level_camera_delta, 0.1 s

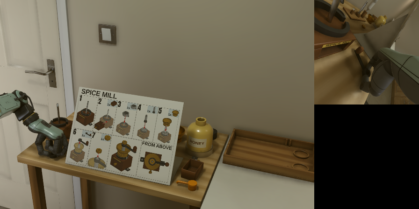R -396 848 1294, 2 98 -20, 100 -3 -3, 11, tips 23 34 129, 23 75 131, 8 54 76, -14 51 68. Base. Camera 848, 1 43 90, 100 -2 0

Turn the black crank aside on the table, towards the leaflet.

R500500500500500500489t501505498i501495498m500500500r500500500
